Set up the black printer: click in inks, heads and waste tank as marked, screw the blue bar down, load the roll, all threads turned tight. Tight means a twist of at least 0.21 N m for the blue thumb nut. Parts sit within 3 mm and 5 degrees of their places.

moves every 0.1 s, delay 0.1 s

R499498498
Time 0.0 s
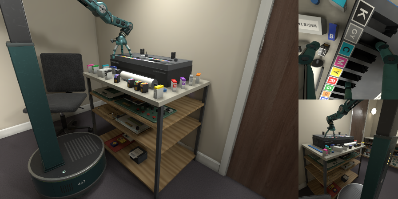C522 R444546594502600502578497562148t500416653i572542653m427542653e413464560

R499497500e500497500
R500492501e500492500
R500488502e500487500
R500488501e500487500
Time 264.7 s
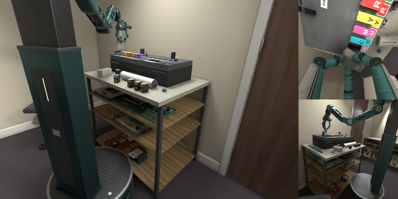C522 R441518614497599513419505442023t500481652i517510652m483510652e424494538

R498521497499488496500i476493487m523493488
R499523498i476493487m523493488
R500518499500498500500i476493487m523493488
R500510500i476493487m523493488
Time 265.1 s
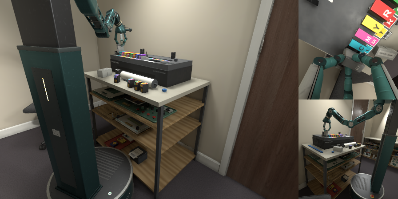C522 R440527612500599511429508430023t500481652i517510652m483510652e423500534

R500502500i476493487m523493488
Ri476493487m523493488
Ri476493487m523493488
R500500500i476493487m523493488
R500502500i476493487m523493488
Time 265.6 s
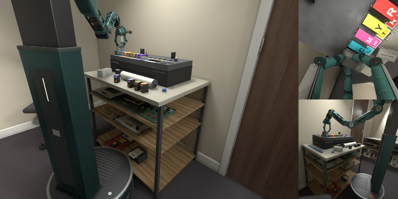C522 R440528612500599511429508430023t500481652i517510652m483510652e423500534

R500503499499500499500i476493487m523493488
R500504499i476493487m523493488
R499503499i476493487m523493488
R500502499i476493487m523493488
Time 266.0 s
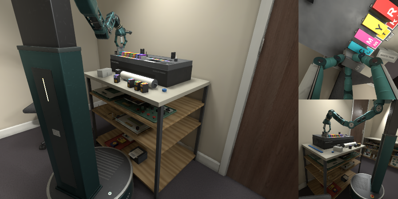C522 R440530612501599510429508430023t500481652i517510652m483510652e423500533

R499500499499500499500i476493487m523493488
R498500499498500498500i476493487m523493488
R497501501496500497500i476493487m523493488
R498502503494500498500i476493487m523493488
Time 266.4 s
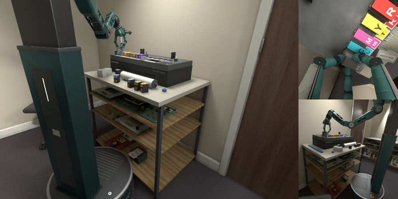C522 R440530612503600508429508430023t500481652i517510652m483510652e422499534

R499503504493500500500i476493487m522494489
R501505504495500501500i476493488m522493489
R502506503496500502500i477493488m523493489
R501506502497500502500i477494488m522494489
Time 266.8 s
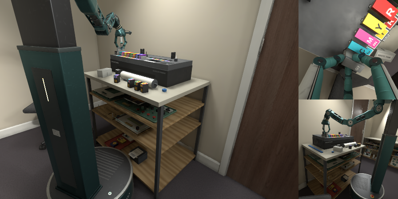C522 R440532613502600500429501429023t500481651i517510652m483510652e422493538

R501506501i476493487m523493488
R501504500i476493487m523493488
R501503500i476493487m523493488
R501502500i476493487m523493488
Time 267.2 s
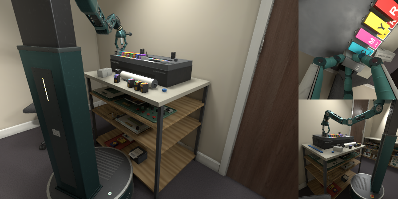C522 R440534614501600498429500429023t500481651i517510652m483510652e423493538

Ri476493487m523493488
R500501499i476493487m523493488
Ri476493487m523493488
Ri476493487m523493488
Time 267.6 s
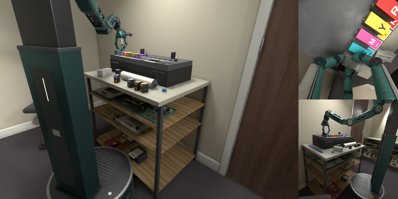C522 R440534614501600499429500429023t500481651i517510652m483510652e423493538

Rt500509496i482493491m517494492
Rt500503499i493498498m506498498
Rt500499500i501500500m499500500
Rt500499500
Rt500498499i501501499m499501499
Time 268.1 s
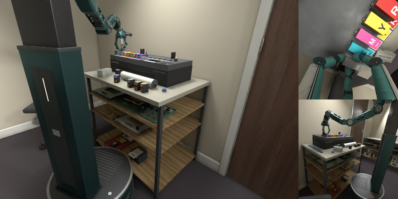C522 R440534614501600498429500430027t500479652i519511653m481511652e423493538

Ri501501499m499501499
Rt500498500
Ri501501500
R500498500t500498501m499501501
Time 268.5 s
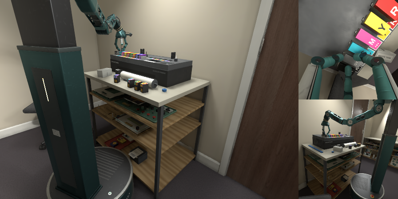C522 R440534613501600498429500430030t500478651i520512652m480512651e423493538

R500490500t500498501i501501501
R500483500t500501501i499499501m500500501
R498486499500500501500t500507500i494496500m506497500
R497494497t500512500i489494500m510494500
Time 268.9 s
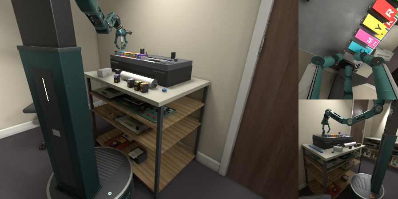C522 R440529613500600499429499430024t500481652i518510653m481511652e423492539

R496500495501500500500t500510500m510494500
R496501495501500500500t500504498i494497497m506497497
R496501495t500501500i498499500m502499500
R496501496t500502500i497498499m503499499
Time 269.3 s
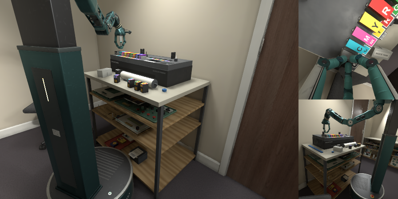C522 R438530611500600499429500430009t500487652i511506652m489506652e422495537

R497505498t500508497i490494495m509495495
R499509499t500501500i499500500m500500501
R500511500t500502499i498499499m502499499
R501511500t500500501i499500500m501500500
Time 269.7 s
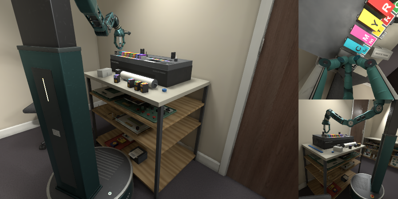C522 R437533611500600499429500429002t500490651i508504651m491505651e422496536

R501509500t500499500i500500501m501500500
R500508500t500498501i503501502m498501502
R500507500
R500509499
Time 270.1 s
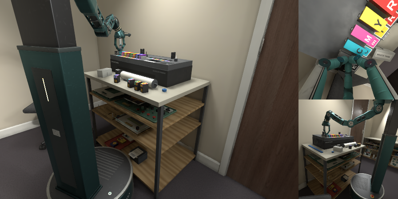C522 R437535611501600500429500430002t500490651i508504651m492505651e422497536

R500512500t500498502i503502502
R500515500t500497502
R500518500499500501500i504502502m498501502
R500520500t500496502m497502502
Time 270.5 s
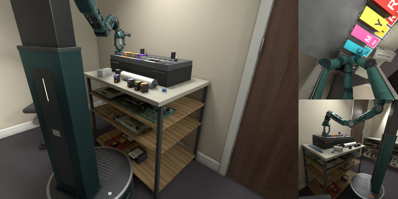C522 R437535611501600502429502430002t500491651i508504651m492505651e422497536

R500523500i505503502
R500525500i505503503
R500526500t500495503m496502503
Ri506503503
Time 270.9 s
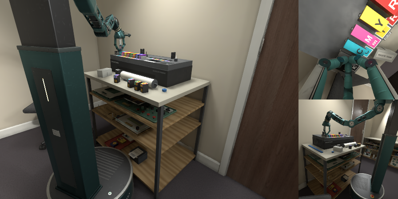C522 R437535611501600503429502430002t500491651i508505651m492505651e422498536

Rt500494504i506504504
Rm496503504
R500523500t500489504i510506504m492505504
R500511500t500482503i517510504m485508504
R501496497496501500500t500473502i524514503m478513503
R508486484497504500500t500466502i530517502m471517502
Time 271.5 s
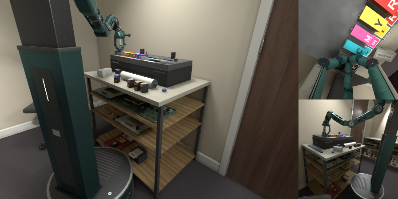C522 R438534611500600500429500430026t500477653i519511653m483510653e422497536

R515481467499507499500t500475499i519511499m474515499
R521485450500509499500t500497499i503502499m494504499
R524493441500511499500t500508499i495497499m505497499
R527501439500512499500t500511500i493496500
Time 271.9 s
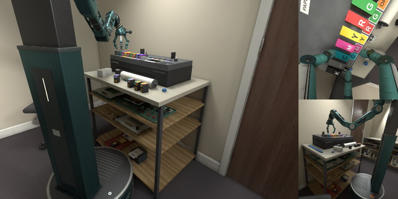C522 R445529593502600500421501439062t500461653i533519653m465520653e424508527

R527505439501512499500
R527507439501512499500m503498500
R527509439501512499500
R528512440500512499500
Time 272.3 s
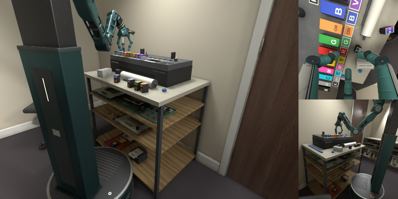C522 R455531568503600503411504454050t500467653i529517653m471517653e428521512

R529515441500512500500
R529517443500513501500
R529518443500513501500
R528518443499515501500
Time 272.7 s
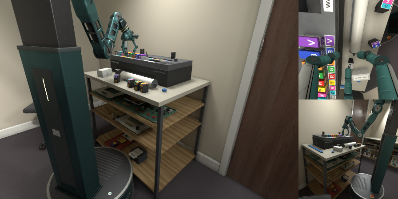C522 R467539540503600503404503473050t500467653i529517653m471517653e431529494

R528518442498516501500
R527518442498517501500
R527517443498518502500
R527517443498519502500
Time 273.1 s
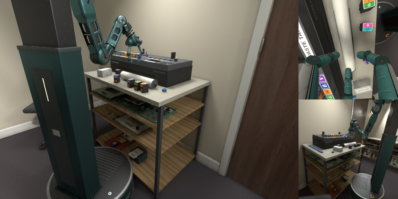C522 R478546516500600501400500498050t500467653i529517653m471517653e430534479

R526517442498520501500
R525517442499520500500
R524516444499520500500
R523515448499519500500
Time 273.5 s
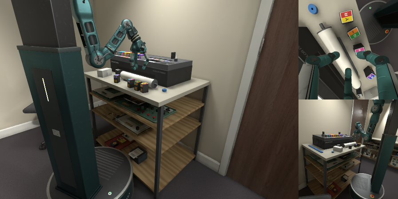C522 R486552494499600501403498523050t500467653i529517653m471517653e426535470

R521513453499517499500
R517514460499515498500
R513515469499512499500
R508517481499507499500
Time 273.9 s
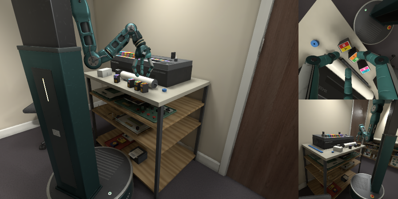C522 R492558477499600501410499544050t500467653i529517653m471516653e424536466

R504518491499503499500
R501512497
R501505499
hold
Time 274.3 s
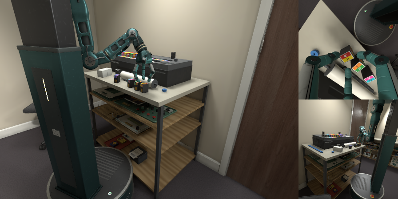C522 R493563475500600500411500546050t500467653i529517653m471516653e422536465

hold
R500505501
R501511501500501500500
R500515501
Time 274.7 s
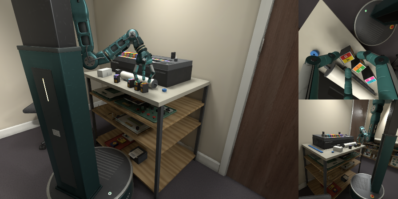C522 R494566475500600500412500547050t500467653i529517653m471516653e421536465

R500515501
R500511500
R500507500
R500503500
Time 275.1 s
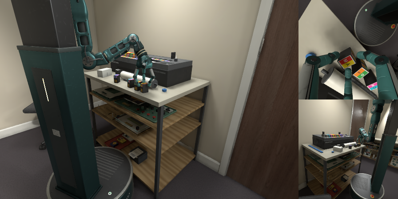C522 R494570475500600500412500547050t500467653i529517653m471516653e419536465

hold
hold
Rt500506500i495497500m505497500
hold
Rt500506500i495497500m505497500
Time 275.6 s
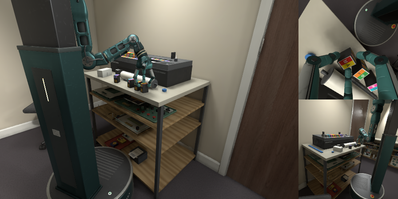C522 R494570475500600500412500547042t500471653i526515653m475515653e419536464

Rt500506500i495497500m505497500
Rt500506500i495497500m505497500
Rt500503500i495497500m505497500
Rt500500499i495497499m501500499
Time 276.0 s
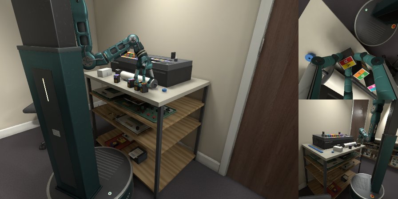C522 R494570475500600500412500547033t500475653i521512653m478513654e419536465

Rt500506498i495497498m506496497
Rt500513495i488493494m514492493
Rt500517493i483490490m520488490
R500497500t500513495i486492493m516490493
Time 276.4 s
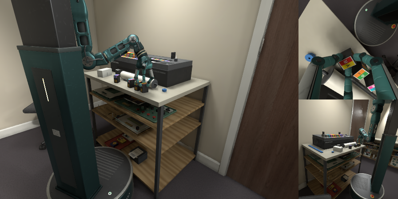C522 R494570475500600500412500547030t500477653i519511652m479512652e419536465

R500491500
R500482500
R500473500
R500475500
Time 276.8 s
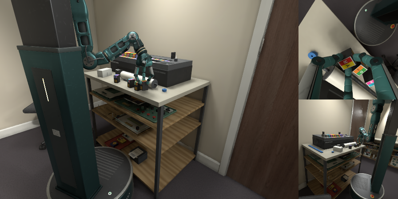C522 R494562475500600500412500547030t500477653i519511652m479512653e422536465

R500487500
Rt500515494i486492493m518489491
R500500500t500516493i484490492m520487490
Rt500518492i482489490m521486488
R500491500m521486488
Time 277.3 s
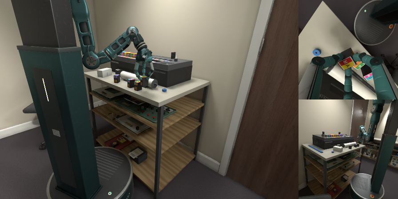C522 R494560475500600500412500547029t500477653i518511652m479512653e424536466

R501477500m521486488
R504465509500497499500m521486488
R508460524501493498500m521486488
R512461539501489496500m521486488
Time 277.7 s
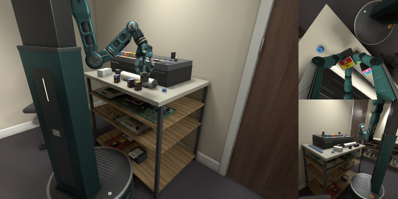C522 R495550477501600500410501544029t500477653i518511652m479512653e432535469

R515464549502486495500m521486488
R516467554502485494500m521486488
R516468556502487494500m521486488
R516471557503490495500m521486488
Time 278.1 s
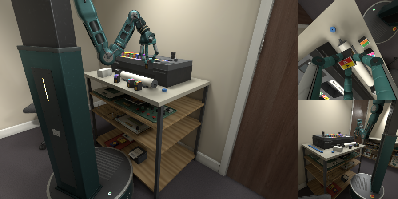C522 R503534500510599503403509525029t500477653i518511652m479512653e445530481

R517475559504493498500m521485488
R518481560504496501500m521485488
R518487562503499504500m520485488
R518491562503501505500m520485488
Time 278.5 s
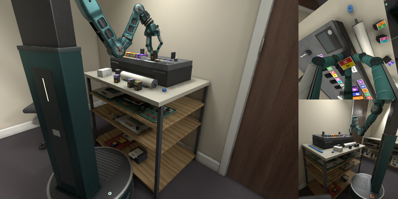C522 R511525525509599508402507518029t500477653i518511652m479512653e456520496

R518493562503503505500m520485488
R517494559503504504500m520485488
R515495554503504502500m520485488
R512501545503503501500m520485488
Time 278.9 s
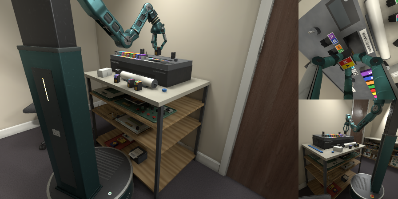C522 R518523550503599511403500523029t500477653i518511652m479512652e463507510

R508510534502503500500m520485488
R505518521m520485488
R503522509m520484488
R501518501501500500500i483489491m520484488
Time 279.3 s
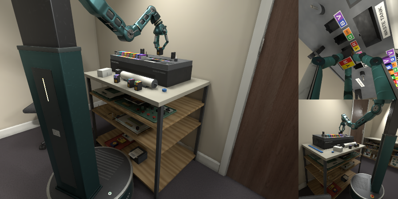C522 R521527560503599512403500525029t500477653i518511652m479512652e463503514

R500509498t500513494i489493494m514488492
Rm514488492
Ri489493495m514487492
R500500500i489493495m514487492
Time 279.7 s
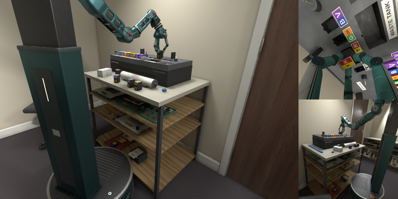C522 R521531559503599513403500525029t500477652i519511652m479512653e463504513

R500501500i489493495m514487492
R501502501i489493495m514487492
R500504500500499500500i489493495m514487492
R500504500i489493495m514487492
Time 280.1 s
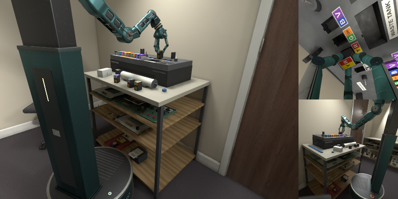C522 R521532560503599513403500525029t500477652i519511652m479512653e463504513

R500503499i489493495m514487492
R500501499499500500500i489493495m514487492
R499500499498500499500i489493495m514487492
R498500499497500498500i489493495m514487492
